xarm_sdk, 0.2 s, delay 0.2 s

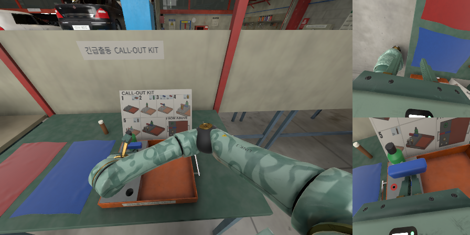R 509 37 127, 76 -21 -61, -27 -96 0, 5. L 422 444 232, 0 0 -100, 94 -34 0, 50. Base. Head -20 38. Camera 158 -29 560, 74 -27 -62, -34 -94 0
right.set_servo_cartesian([509.5, 37.2, 126.9, -179.8, -52.2, -15.7])
right.set_gripper_position(41)
left.set_servo_cartesian([421.9, 444.2, 232.5, -179.7, -0.1, 70.2])
left.set_gripper_position(387)
base.move(0.0, 0.0, 0.0)
head.move(-19.7, 38.0)

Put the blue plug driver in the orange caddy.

right.set_servo_cartesian([510.2, 37.1, 120.8, -180.0, -52.2, -15.6])
right.set_gripper_position(0)
left.set_servo_cartesian([421.9, 444.0, 232.6, -179.7, -0.1, 70.2])
base.move(0.0, -0.2, 0.0)
